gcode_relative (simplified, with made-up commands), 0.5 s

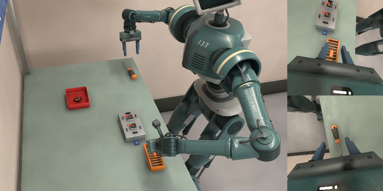R 269 -398 152, -1 20 -98, 100 3 0, 62. L 364 216 87, -6 -70 -71, -100 9 0, 40. Base. Camera 726 953 1000, -29 -72 -63, -94 34 4

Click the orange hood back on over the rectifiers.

T1 G91 G1 X0.0 Y0.0 Z0.0 A0.0 B0.0 C0.0 S63.0
T2 G91 G1 X5.3 Y8.7 Z2.5 A0.0 B0.0 C-0.8 S39.7
